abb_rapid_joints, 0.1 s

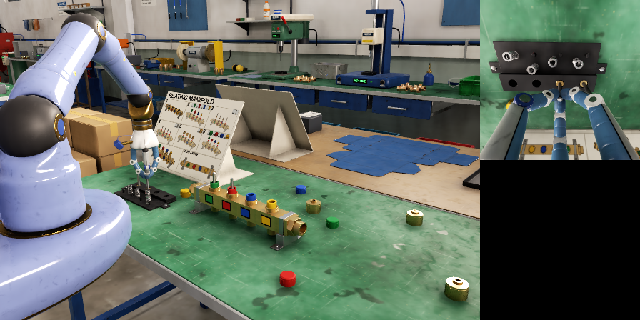R joints -44 58 -10 73 12 50 -29, 509 356 64, -1 0 -100, 50 87 0, 3, tips 0 -10 146, 8 5 146, -8 5 146. Torso joints 589. Base. Camera -203 -758 506, 68 67 -30, 69 -72 -3
MoveAbsJ [-44.2,58.1,-10.3,72.9,11.8,50.3,-28.8], vmax, fine, tool0;
g_MoveTo 2.8;
Set_thumb [0.0,-9.6,145.5];
Set_index [8.2,4.8,145.9];
Set_middle [-7.7,4.6,145.8];
Set_torso [588.9];
Set_base [0.0,0.0,0.0];

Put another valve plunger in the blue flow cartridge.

MoveAbsJ [-44.3,57.8,-10.3,72.9,11.7,50.5,-28.8], vmax, fine, tool0;
g_MoveTo 0.0;
Set_thumb [0.0,-0.3,140.4];
Set_index [-4.5,-2.2,138.0];
Set_middle [4.3,-2.3,137.9];
Set_base [-0.1,0.1,0.0];
